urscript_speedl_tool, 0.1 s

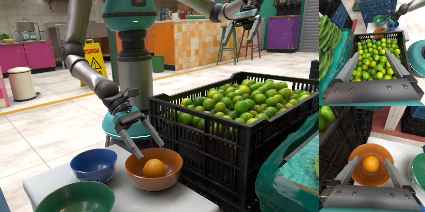R -42 341 638, 57 67 -48, -65 0 -76, 80. L 269 64 883, -45 64 -63, -75 11 65, 80. Camera 783, -1 31 95, 100 5 0

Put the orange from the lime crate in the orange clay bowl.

speedl(in_tool([0.088, 0.002, -0.132, -0.01, 0.35, 0.01]), a=5) # right
rq_move(0) # right
speedl(in_tool([0.000, 0.000, 0.000, 0.00, 0.00, 0.00]), a=5) # left
rq_move(0) # left
